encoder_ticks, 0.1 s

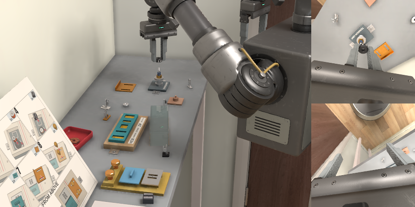R joints 164 26 -114 142 -40 49 -146, 273 -161 1051, 0 0 -100, 0 100 0, 110. L joints 127 -6 -117 79 -66 42 145, 531 -10 972, 0 0 -100, 50 87 0, 22. Torso joints 585. Base. Camera -437 1256 1562, 55 -71 -43, -79 -61 -1
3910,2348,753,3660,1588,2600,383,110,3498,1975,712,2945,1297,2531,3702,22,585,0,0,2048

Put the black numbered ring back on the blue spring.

3910,2348,753,3660,1588,2600,384,110,3480,1961,709,2931,1302,2520,3704,0,585,0,0,2048
